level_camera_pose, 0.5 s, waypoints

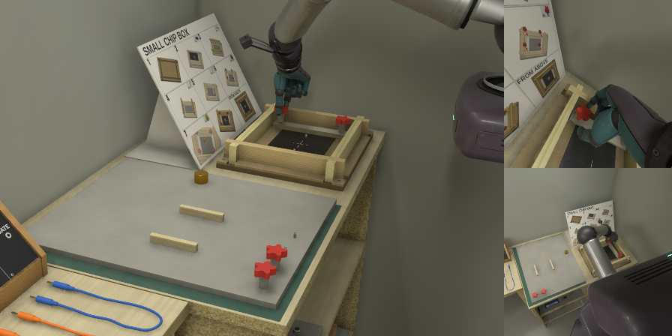R 101 552 1614, -6 100 1, 35 1 94, 26, tips 15 18 124, 15 76 125, 6 43 71, -10 40 62, -22 40 56. Base. Camera 630, 2 41 91, 100 -4 0
R525638654494600501535501594026t500500500i500500500m500500500r500500500l500500500 B500500500

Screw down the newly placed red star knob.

R526637645499600493524507597028t500499500i501497500m501500503r500500504l501498503
